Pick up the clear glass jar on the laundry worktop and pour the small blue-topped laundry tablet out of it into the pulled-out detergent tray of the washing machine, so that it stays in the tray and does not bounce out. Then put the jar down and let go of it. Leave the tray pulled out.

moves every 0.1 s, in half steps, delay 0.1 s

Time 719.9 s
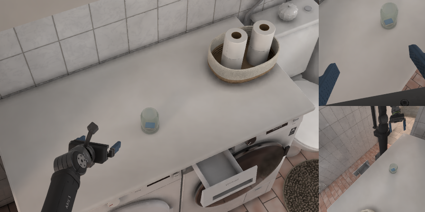C554 R455798431522564573597492477110

hold
R504504509498504501500
R513512522498510504500
R524526544496520505500
R535538563495530506500
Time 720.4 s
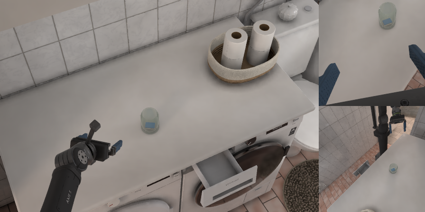C554 R457800434525566571596494472110

R541546579494534509500
R546550582493536510500
R546552582493538510500
R546554585494538509500
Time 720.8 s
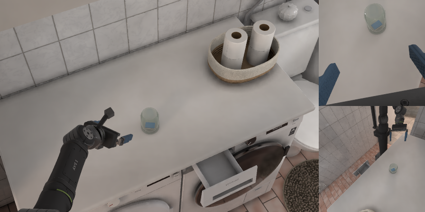C554 R466810451537571559586498449110

R546552582493536507500
R546552582493536507500
R545554581494536509500
R543554578494534509500
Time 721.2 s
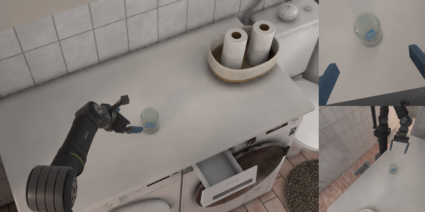C554 R475822469546577544569500427110

R535544563496528508500
R522528541498518504500
R513514522498510501500
hold
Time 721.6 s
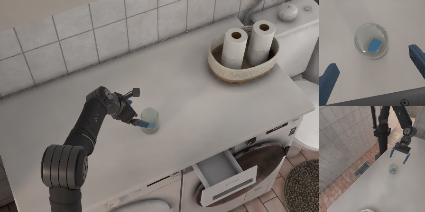C554 R482830481550581532554500416110

hold
hold
R500502500
R501516502502500499500
R504534502504500495500
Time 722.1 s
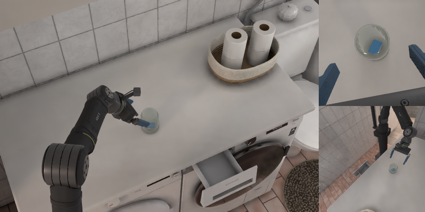C554 R482830481550581532554500416110

R515554507506500491500
R525566514507500490500
R531570520504500492500
R530562518
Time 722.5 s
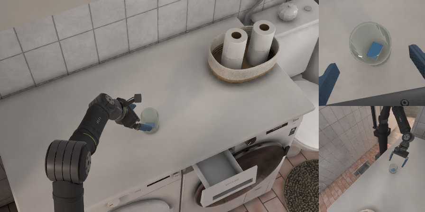C554 R486843484555576535554500416110

R527550518
R523540515502500499460
R517526510502500499460
R512516506500500500460
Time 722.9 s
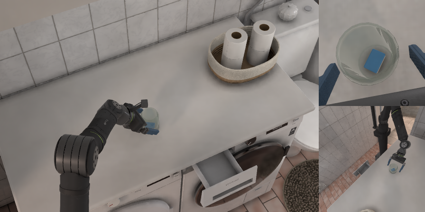C554 R491852487556575535553500415110

R505506504
R501502502500500500460
R500500500500500500460
R500500500500500500490
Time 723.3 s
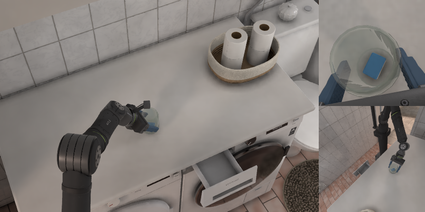C554 R493854488556575535553500415072

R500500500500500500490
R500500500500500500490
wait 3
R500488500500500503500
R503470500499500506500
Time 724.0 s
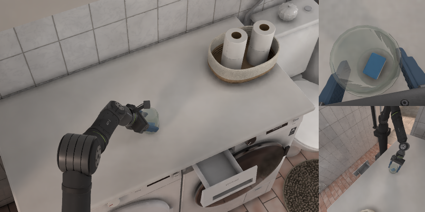C554 R493854488556575535553500415072

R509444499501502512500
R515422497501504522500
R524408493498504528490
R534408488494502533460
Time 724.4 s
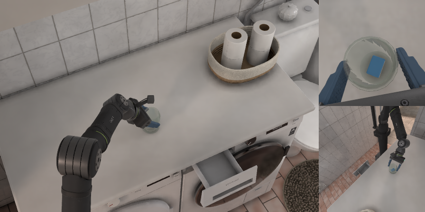C554 R494844488549580534552505415074

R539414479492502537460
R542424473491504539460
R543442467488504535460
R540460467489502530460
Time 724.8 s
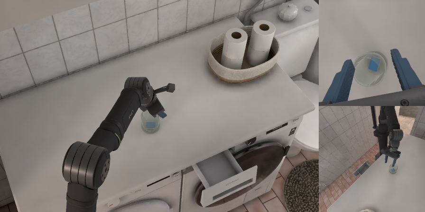C554 R503824483524593528547514413037

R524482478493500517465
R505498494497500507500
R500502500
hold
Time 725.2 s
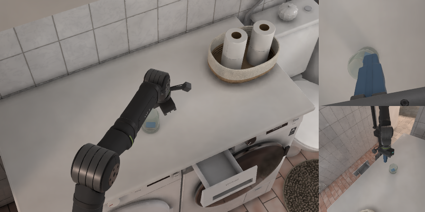C554 R508820479514596524545516412000

R497500500500500500540
R492500499501500494540
R484500494502498486540
R470504492504498478540
